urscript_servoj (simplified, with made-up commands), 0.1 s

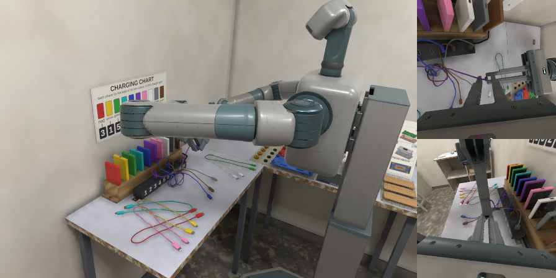R joints 68 50 -88 106 -63 38 -40, 555 -68 149, 0 83 -56, 96 -17 -24, 11. L joints 88 29 -102 107 -88 44 -105, 560 -44 166, 0 -56 -83, 0 -83 56, 26. Torso joints 765. Base. Camera -51 961 733, 44 -80 -41, -86 -50 6
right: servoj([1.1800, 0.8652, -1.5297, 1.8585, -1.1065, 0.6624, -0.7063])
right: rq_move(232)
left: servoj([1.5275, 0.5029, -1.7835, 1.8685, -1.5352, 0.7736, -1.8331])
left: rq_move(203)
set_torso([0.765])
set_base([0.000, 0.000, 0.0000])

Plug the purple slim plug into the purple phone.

right: servoj([1.1795, 0.8657, -1.5291, 1.8590, -1.1060, 0.6620, -0.7074])
right: rq_move(255)
left: servoj([1.5257, 0.4992, -1.7831, 1.8615, -1.5355, 0.7727, -1.8354])
set_base([0.000, 0.000, 0.0004])
